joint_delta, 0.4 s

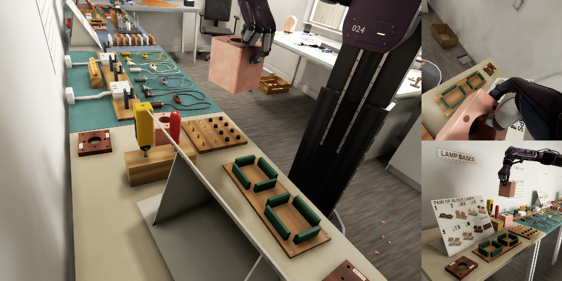R joints 104 31 -102 73 118 -72 -43, 557 -103 374, -4 -25 -97, 15 95 -26, 23, tips 13 22 104, 20 57 105, 7 58 105, -9 36 47, -18 35 43. Torso joints 780. Base. Camera 1009 210 519, -62 -54 -57, -70 70 10

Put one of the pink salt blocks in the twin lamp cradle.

R497498504502490495507485t504532485i498481494m497482493r500500500l500500500 T462
